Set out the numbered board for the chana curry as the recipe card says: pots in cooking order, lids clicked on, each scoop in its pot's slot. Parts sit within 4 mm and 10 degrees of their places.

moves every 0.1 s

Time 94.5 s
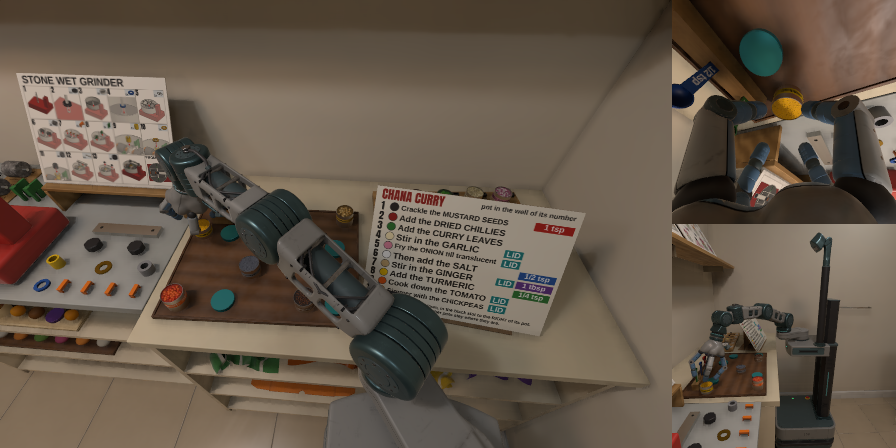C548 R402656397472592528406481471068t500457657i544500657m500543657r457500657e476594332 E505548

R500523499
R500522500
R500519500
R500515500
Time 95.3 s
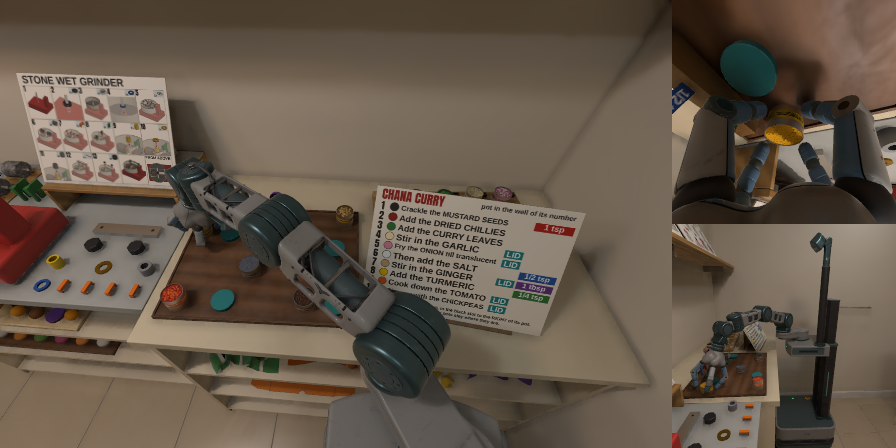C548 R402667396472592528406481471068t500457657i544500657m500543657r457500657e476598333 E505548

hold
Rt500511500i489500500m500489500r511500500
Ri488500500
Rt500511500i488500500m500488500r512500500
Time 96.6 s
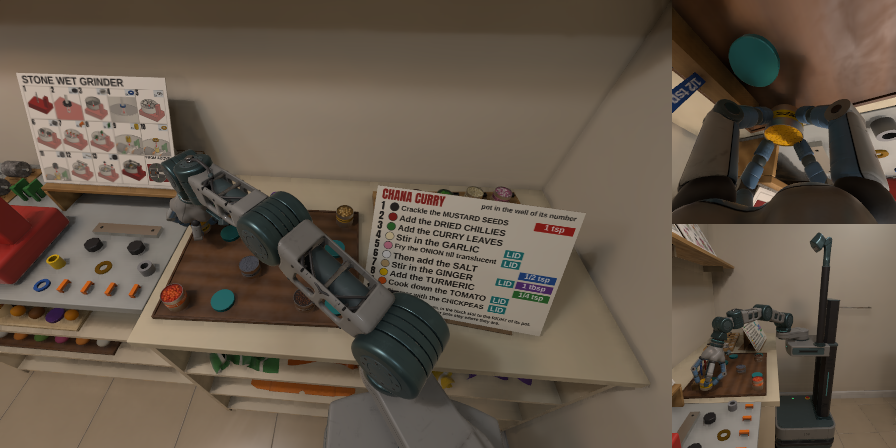C548 R402662396472592528406480471046t500468656i534500657m500533657r466500657e476596332 E505548

hold
hold
hold
R500477500499500500500
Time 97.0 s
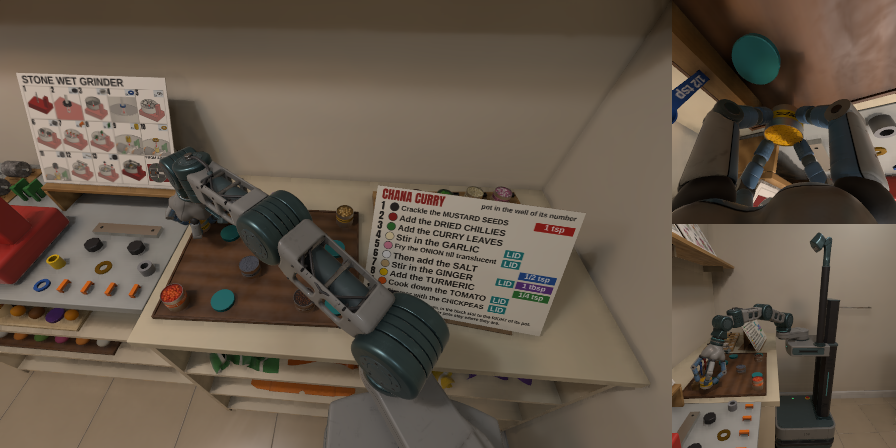C548 R402660396473592527406481471046t500468656i534500657m500533657r466500657e476595332 E505548

R502456501499501500500
R509445503
R519450505499502499500
R534461510
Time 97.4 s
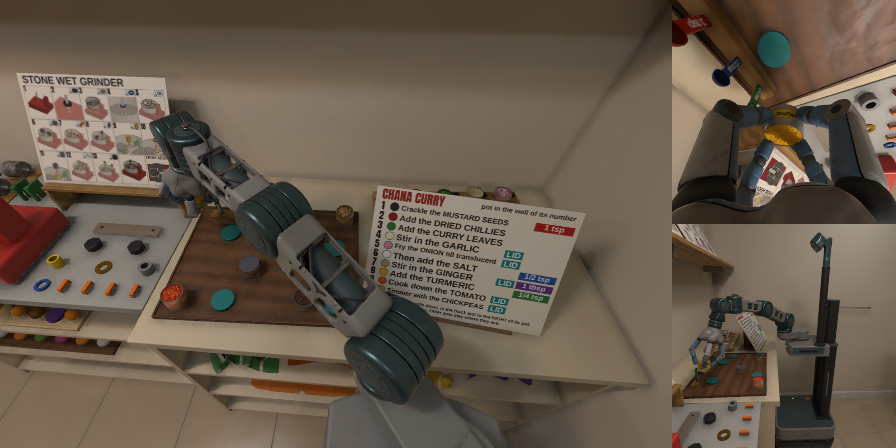C548 R407639398473592527406480473046t500468656i534500657m500533657r466500657e477590332 E505548

R545475512499502499500
R553487514499502499500e544474508
R554495515498502499500e544479508
R554500515498502499500e543481507
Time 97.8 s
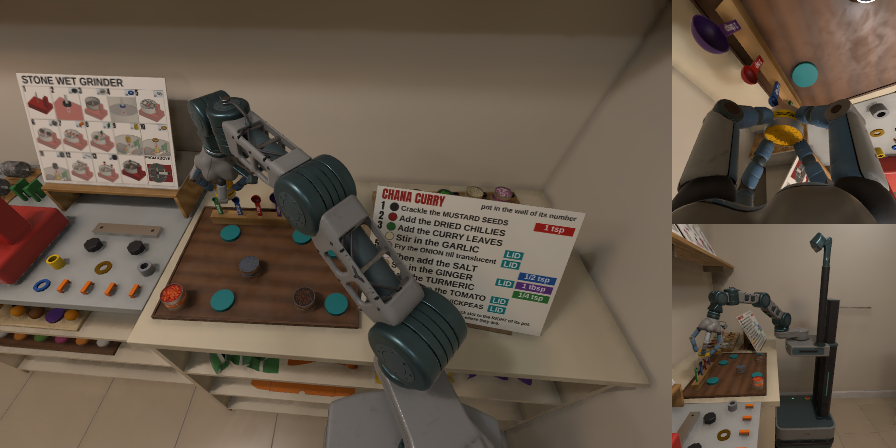C548 R428635404475593527405481476046t500468656i534500657m500533657r466500657e493579334 E505548

R555500514499502499500e541482506
R555499514499502499500
R555499515498502499500
R554500515498502499500
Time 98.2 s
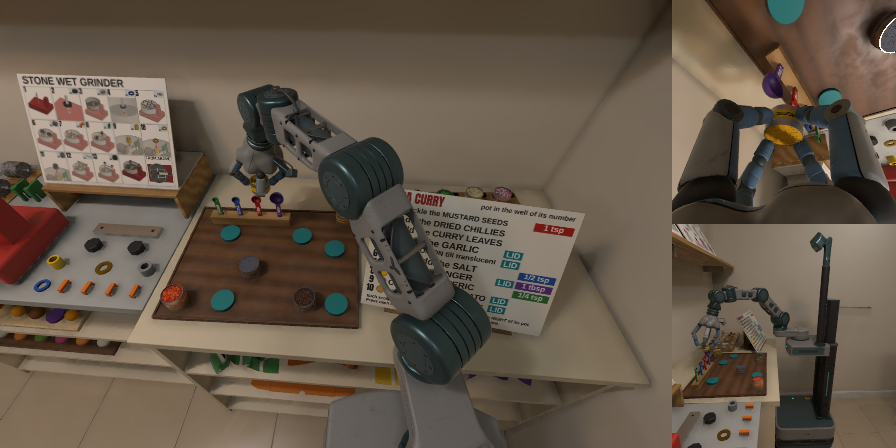C548 R448635409477594526404482479046t500468656i534500657m500533657r466500657e509573337 E505548

R554500515498502499500
R555499514498502499500
R555499514499503499500
R555500512499503499500
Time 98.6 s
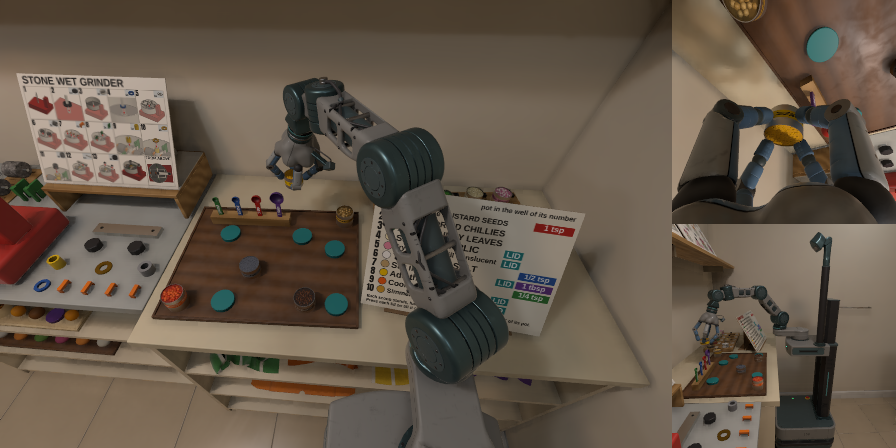C548 R474635416479594525403483483046t500468656i534500657m500533657r466500657e523569338 E505548

R555500509499502499500
R556500507498502499500
R556500504498502499500
R556499501499503499500
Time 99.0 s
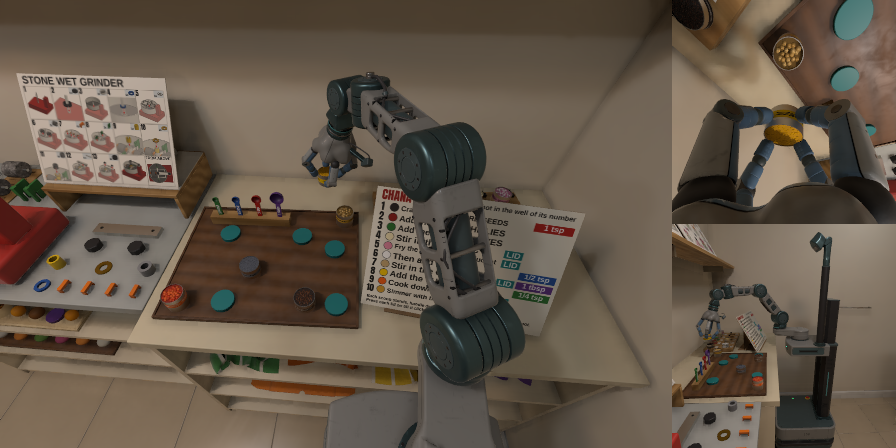C548 R497635419481595524402484486046t500468656i534500657m500533657r466500657e536566337 E505548

R556499498499503499500
R556499495498502499500
R556500493498502499500
R555500490499502499500
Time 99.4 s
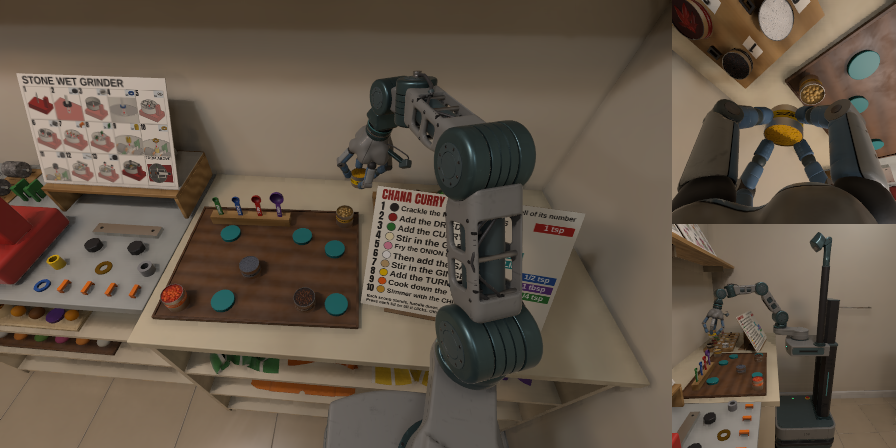C548 R517635417483596523402485489046t500468656i534500657m500533657r466500657e549563333 E505548

R555500489499502499500
R555500488498502499500
R555500488498503499500
R555499488499503499500
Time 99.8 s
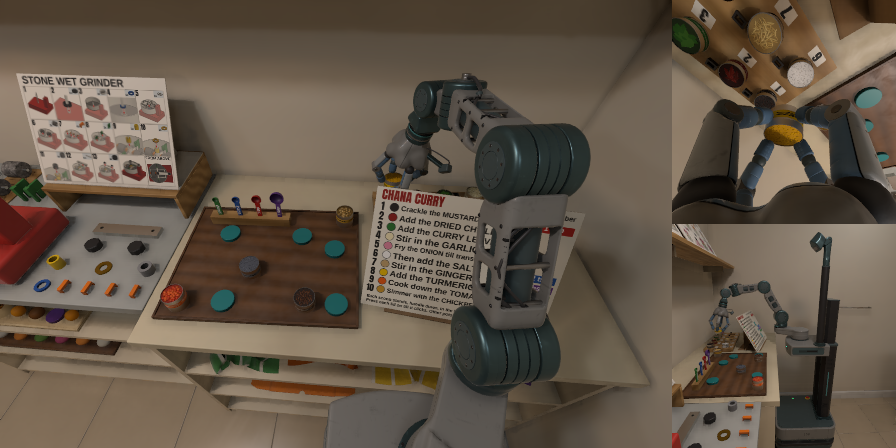C548 R543635412485596522401486494046t500468656i534500657m500533657r466500657e560560328 E505548

R555499488499502499500t500512496i479499491r522499491
R555500489498502499500
R555501489498502499500
R554502488499502499500
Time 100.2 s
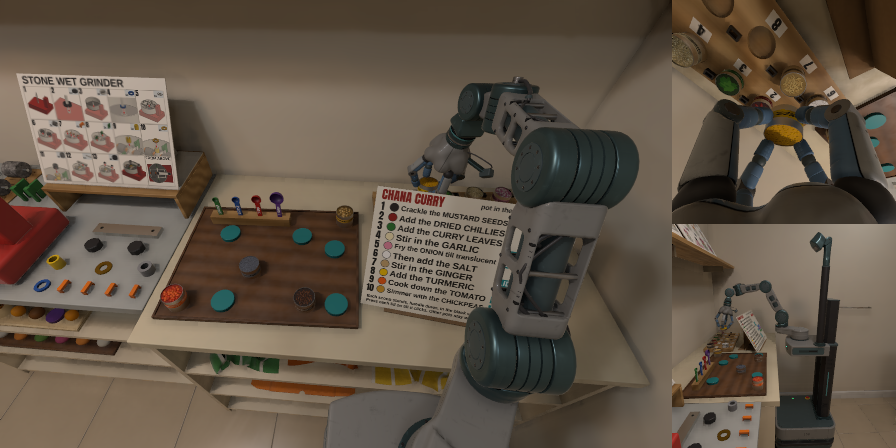C548 R566635407487597521401487496046t500467656i534500657m500533657r466500657e570559323 E505548

R553506488499502499500
R548517490499502499500e524506496
R541530492499502499500i479499491r522499491
R527541494499502499500i479499491r522499491
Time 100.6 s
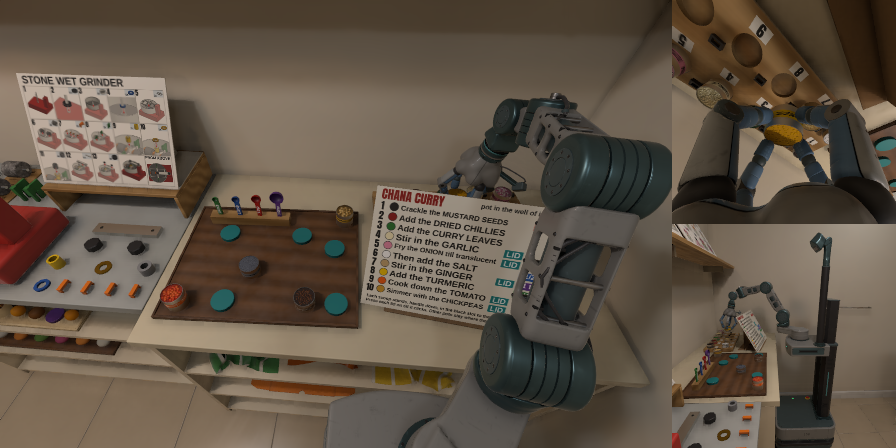C548 R585644403488597520401488499046t500467656i534500657m500533657r466500657e580560322 E505548

R513546497499502499500i479499491r522499491
R504540499i479499491r522499491
R501529500i479499491r522499491
R500514500i479499492r522499491
